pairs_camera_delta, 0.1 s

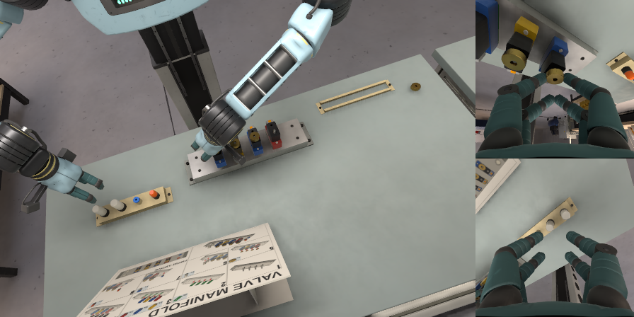R -367 76 684, 14 43 89, -93 -26 27, 33, tips 18 -24 131, 19 25 131, -19 25 131, -19 -24 131. L -73 -40 748, -20 12 97, -69 69 -23, 20, tips 19 18 130, 19 -18 131, -19 -7 127, -19 7 127. Base. Camera 763, -14 -43 -89

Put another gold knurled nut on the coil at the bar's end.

R: position x=+0 y=+0 z=+0 index index_x=+0 index_y=-1 index_z=+0 middle middle_x=+0 middle_y=+0 middle_z=+0 ring ring_x=+0 ring_y=+0 ring_z=+0 | L: position x=+7 y=-6 z=+1 rotation rx=+5.1 ry=+15.9 rz=+31.9 grip=-15 thumb thumb_x=+0 thumb_y=-9 thumb_z=-3 index index_x=+0 index_y=+13 index_z=-4 middle middle_x=+0 middle_y=+1 middle_z=-1 ring ring_x=+0 ring_y=-1 ring_z=-1 | base forward=+0 left=+0 turn_left=+0.0
